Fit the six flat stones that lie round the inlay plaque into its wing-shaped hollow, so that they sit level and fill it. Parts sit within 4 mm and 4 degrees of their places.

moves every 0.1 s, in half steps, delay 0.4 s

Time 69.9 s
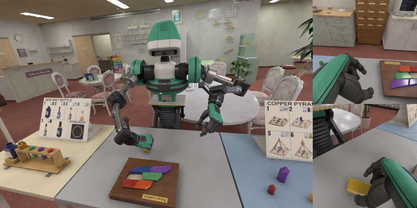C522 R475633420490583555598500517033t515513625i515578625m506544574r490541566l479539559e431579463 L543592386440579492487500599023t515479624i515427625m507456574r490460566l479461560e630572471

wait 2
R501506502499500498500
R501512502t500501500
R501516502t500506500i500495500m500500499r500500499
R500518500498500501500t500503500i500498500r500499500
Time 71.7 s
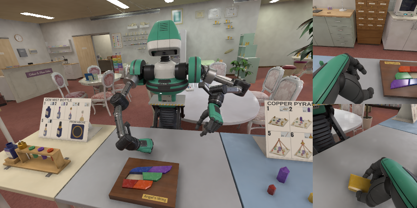C522 R475640421489581557598500518020t516522624i516571625m506543573r490540565l479539558e435581462 L543592386440579492487500599023t515479624i515427625m507456574r490460566l479461560e630572471

R500490500m500500497r500501497l500501498
R500476500500502500500
R499464498t502513498m500500497r500501498l500501498
R498462492500508500500
R495466485500516500500
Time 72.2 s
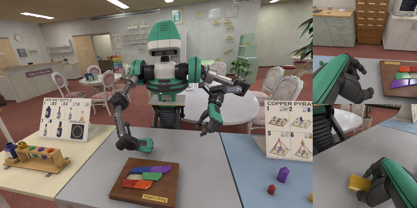C522 R475640421489581557598500518019t515523624i515570625m506544567r490540560l479539554e434581463 L543592386440579492487500599023t515479624i515427625m507456574r490460566l479461560e630572471

R493476475500526500500m500501498r500501499l500501499
R490486466501532498500e484490503
R489492462501538498500e484492503
R489494462500540500500t501513497m500501500r499501499
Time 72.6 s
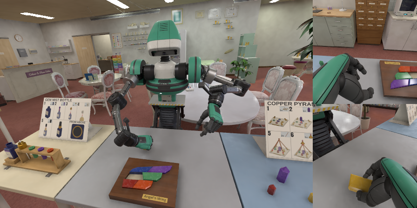C522 R475633420492581557599500514019t515523624i515570625m506544564r490541557l478541552e432580463 L543592386440579492487500599023t515479624i515427625m507456574r490460566l479461560e630572471

R489494462500540500500
R489496462500538500500
R489496462500538500500
R491496463500540500500
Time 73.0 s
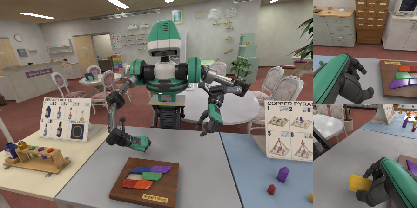C522 R474630414505581558600499493019t515523625i515570625m506545563r490542557l478542551e428578464 L543592386440579492487500599023t515479624i515427625m507456574r490460566l479461560e630572471

R489494464500540500500
R487494462498540501500
R489494464498538501500
R489496464500538500500
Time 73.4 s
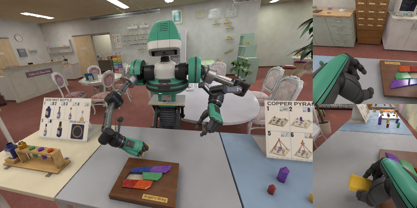C522 R472629404523581554592500462020t515523624i515570625m506545563r490542556l478542551e425578465 L543592386440579492487500599023t515479624i515427625m507456574r490460566l479461560e630572471

R491496463500538500500
R491494463500540500500e478498517
R492494465500540500500
R489494464498540501500
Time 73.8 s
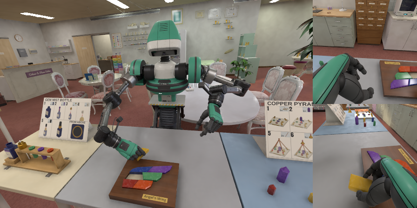C522 R470628396537581546578500437020t515523624i515570625m506545563r489542556l478542551e421579469 L543592386440579492487500599023t515479624i515427625m507456574r490460566l479461560e630572471

R490496466498540501500
R492496465500540500500
R492494465500538500500
R492494465498538501500
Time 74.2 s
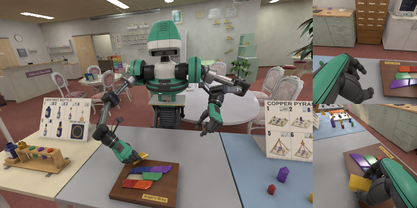C522 R469628388549581534557500418020t515523624i515570625m506545563r489542556l478542551e417579472 L543592386440579492487500599023t515479624i515427625m507456574r490460566l479461560e630572471

R492496465498540501500
R492496465500540500500
R492498465500538500500e493486498
R494502466500536500500e494486495
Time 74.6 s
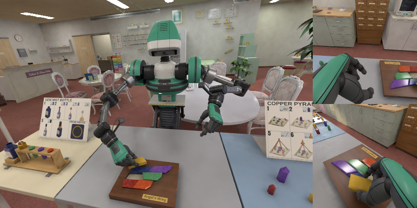C522 R467627379556581518531500405020t515523624i515570625m506545563r489542556l478542551e414580475 L543592386440579492487500599023t515479624i515427625m507456574r490460566l479461560e630572471

R494504475500528500500
R497504482500520500500
R500502492498512501500
hold
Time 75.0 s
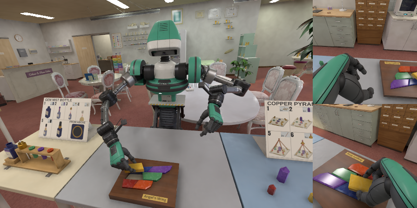C522 R466627372559581504506500400020t515523624i515570625m506545563r489542556l478542551e413578475 L543592386440579492487500599023t515479624i515427625m507456574r490460566l479461560e630572471

R500500500
hold
hold
hold
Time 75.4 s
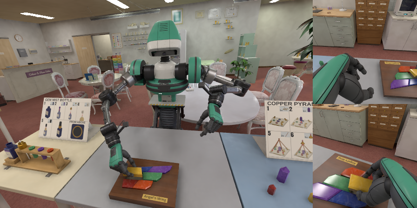C522 R465628368559581494490500400020t515523624i515570625m506545563r489542556l478542551e413577475 L543592386440579492487500599023t515479624i515427625m507456574r490460566l479461560e630572471

R498502501502500499500
R499506502504498499500
R499510502
R500510500
R500510500
R500510500
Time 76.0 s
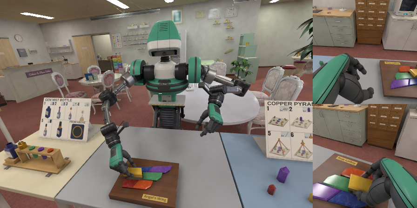C522 R465628367559581494490500401020t515523624i515570625m506545563r489542556l478542551e413577475 L543592386440579492487500599023t515479624i515427625m507456574r490460566l479461560e630572471

R500508500
hold
R500500500
R500500500t501510498i501491499r500501500
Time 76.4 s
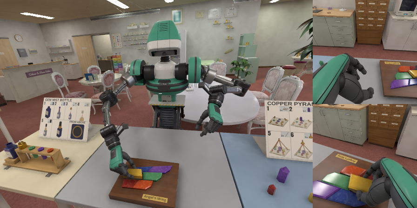C522 R465630368559581496491502400020t515523624i515570625m506545563r489542556l478542551e414578474 L543592386440579492487500599023t515479624i515427625m507456574r490460566l479461560e630572471

Rt500503500i500497500r500501500
R502502499t500499500i500501500r500499500
Rt500499500r500499500
Rt500498500i500502500
